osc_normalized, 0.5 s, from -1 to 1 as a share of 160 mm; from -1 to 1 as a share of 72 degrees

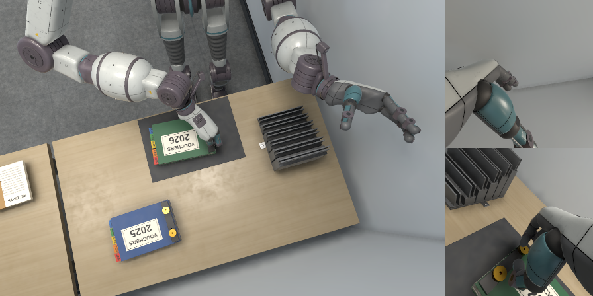R 432 2 65, 4 1 -100, 86 51 4, 17, tips 24 32 133, 25 84 135, 9 55 92. L 574 371 523, 81 -17 56, -22 -97 2, 119, tips 21 14 152, 30 -130 154, 6 -130 154. Base. Camera 703 12 1189, -19 3 -98, 13 99 1

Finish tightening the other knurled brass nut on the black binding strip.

[0.119, 0.019, -0.003, -0.002, 0.002, 0.277, 0.71, 0.000, 0.000, 0.000, 0.000, 0.000, 0.000, 0.000, 0.000, 0.000, 0.000, 0.000, 0.000, 0.000, 0.000, 0.000, -1.00, 0.000, 0.000, 0.000, 0.000, 0.000, 0.000, 0.000, 0.000, 0.000, 0.000, 0.000, 0.000]
